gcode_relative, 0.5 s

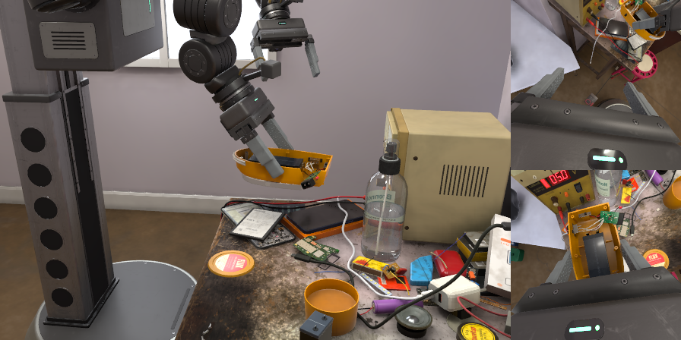R 490 -370 122, 59 -9 -80, -16 -99 -1, 83. L 488 -80 214, 29 -55 -78, -88 -47 0, 110. Camera 538 -1134 412, -11 92 -38, 99 12 0

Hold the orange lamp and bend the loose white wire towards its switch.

T1 G91 G1 X-1.5 Y-61.9 Z-3.8 A-0.3 B-0.2 C-20.2 S72.5
T2 G91 G1 X-0.5 Y1.3 Z-0.2
